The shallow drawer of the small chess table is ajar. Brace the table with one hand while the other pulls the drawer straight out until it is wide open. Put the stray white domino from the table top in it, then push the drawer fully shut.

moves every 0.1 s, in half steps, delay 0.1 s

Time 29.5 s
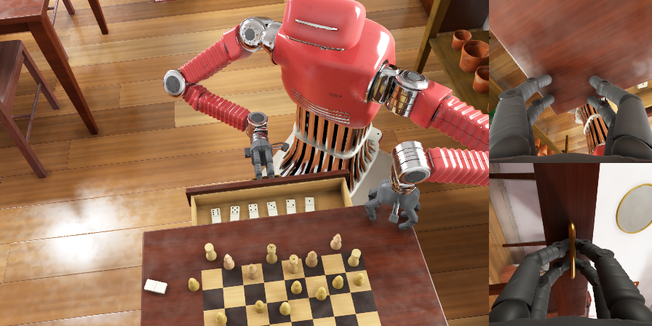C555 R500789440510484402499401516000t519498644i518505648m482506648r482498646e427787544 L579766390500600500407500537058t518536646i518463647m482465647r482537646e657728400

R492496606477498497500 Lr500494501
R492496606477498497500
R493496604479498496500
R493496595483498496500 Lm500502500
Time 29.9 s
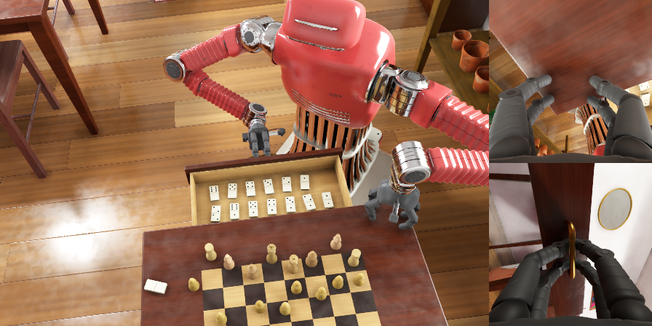C555 R498788459510470405497405530000t519498644i518504647m482506648r482498646e427782559 L579766390500600500407500537058t518536646i518463647m482465647r482537647e657728400

R495496583
R497496564 Li500501501
R499496544 Lr500494500
R499496529 Lm500501500
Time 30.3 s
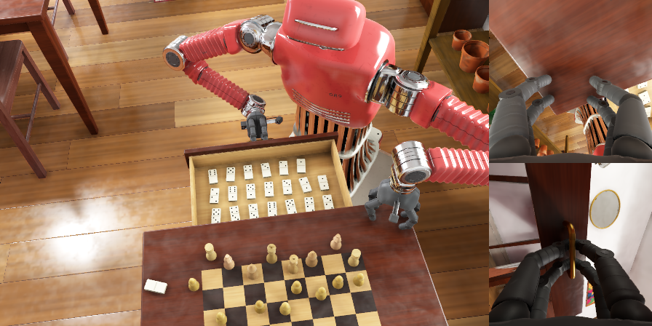C555 R496788471510466406497406533000t519498644i518504647m482506648r482498646e427776566 L579766390500600500407500537058t518536646i518463647m482465647r482536647e658728400

hold
Li500502501
hold
hold
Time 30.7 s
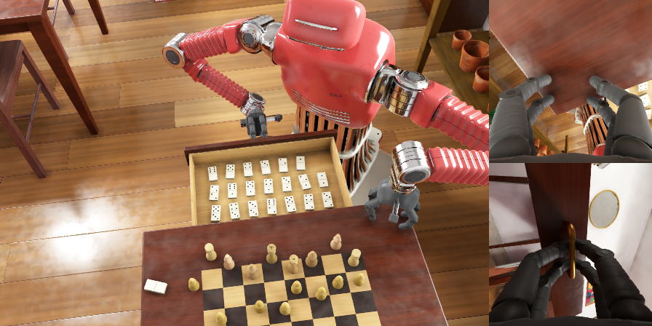C555 R496788472510466406496406534000t519498644i518503647m482506648r482498646e427776567 L579766390500600500407500536058t518536646i518463647m482465646r482536646e657728400

R501496508500498500500t499513493i500477484m500473483r500523486 L497506499
Rt500496502i500502500m500500499r500498501 L493492499498500501500m500501500
Rt500492502i500505500m500503499r500494501 L481464495494500502500m500499500
R502498510t500491502i500509501m500504499r500493500e498494505 L466434493491502504500i500502500r500501500e469468479
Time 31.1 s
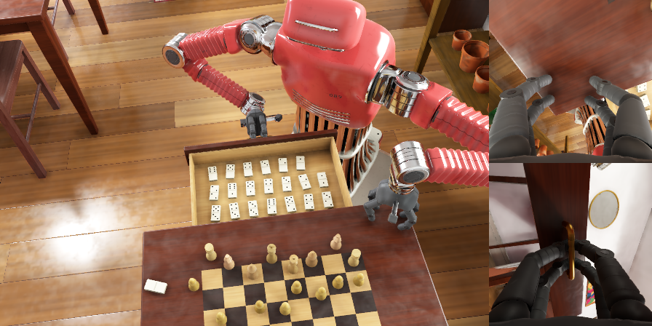C555 R496788472510466406496406534000t519494646i518505647m482508648r482495647e426775567 L577764390500600499407500536056t518536646i518464647m482465647r482531647e656727399

Rt500493501i500507500r500494500e496496495 L448416490489502505500i500500499r500504500
Rt500492500i500508500m500506500r500492500 L435414485485500506500m500499500r500505500
Rt500491500i500509500m500508500r500491500 L418418481483500507500
Rr500492500 L410432478482500508500i500499500
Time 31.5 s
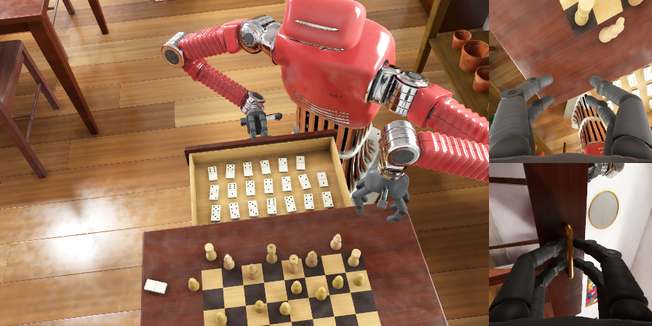C555 R496788473510466406496406534014t519484647i518514647m482514647r482486647e426775567 L564747386496599489407500537056t518536646i518464647m482464646r482535647e643717391

Rt500497500i500505500m500505500 L403450477480500509500
L395464474478500510500
Rt500501500 L390478474478500510500e413466477
L388488473478500510500
